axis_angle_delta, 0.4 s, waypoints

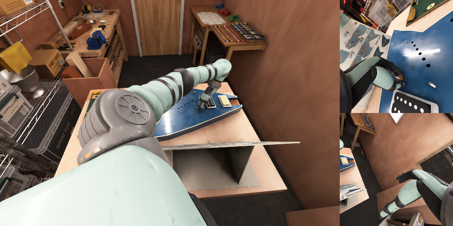R 341 39 573, 0 0 -100, 100 0 0, 81, tips 13 -10 103, 18 89 104, 3 90 105. L 440 442 55, 0 -1 -100, 92 40 -1, 13, tips 13 -27 104, 20 -53 105, 4 -52 105. Base. Head 60 49. Camera 34 72 605, 32 57 -75, 87 -50 0

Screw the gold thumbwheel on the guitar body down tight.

right position: 0.0 -0.2 0.0
left position: 0.0 -0.2 0.3; rotation: 0.01 0.01 1.00 35.5; gripper: 1.6; thumb: 0.1 0.1 0.0; index: 0.0 -0.3 0.0; middle: 0.0 -0.1 0.0
base: 0.0 0.0 0.0
head: -0.1 -0.1
